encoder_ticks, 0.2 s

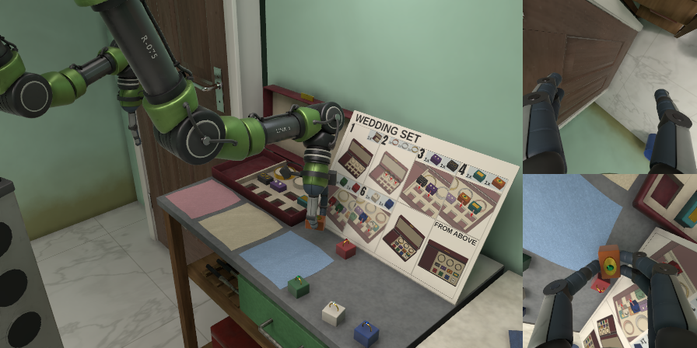R joints 21 14 71 -21 -114 -38, 460 -402 873, 6 1 -100, 97 22 6, 23, tips 0 -20 145, 12 20 146, -12 20 147. L joints 0 14 85 0 -110 0, 596 220 955, 48 0 -88, -88 0 -48, 126, tips 0 75 145, 12 -74 147, -12 -74 147. Torso joints 784. Camera -424 -798 1514, 75 46 -47, 51 -86 -4
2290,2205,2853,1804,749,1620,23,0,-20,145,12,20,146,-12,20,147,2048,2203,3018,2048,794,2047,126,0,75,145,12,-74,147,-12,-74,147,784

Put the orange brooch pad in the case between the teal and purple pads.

2260,2182,2892,1749,770,1512,8,0,-9,141,12,11,144,-12,10,144,2048,2203,3018,2048,794,2047,126,0,75,145,12,-74,147,-12,-74,147,784
